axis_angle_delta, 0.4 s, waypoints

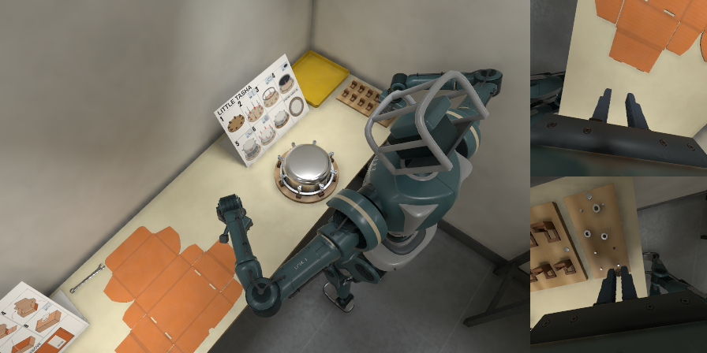R 358 -411 54, 0 -1 -100, -99 -16 0, 10. L 339 441 165, 0 1 -100, 95 30 0, 26. Base. Camera -118 605 1381, 40 -27 -88, -65 -76 -6

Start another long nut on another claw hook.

right position: 1.3 3.4 6.5; rotation: 0.00 0.01 1.00 25.0; gripper: 0.0
left position: 0.0 0.0 0.0
base: 0.0 0.0 0.0
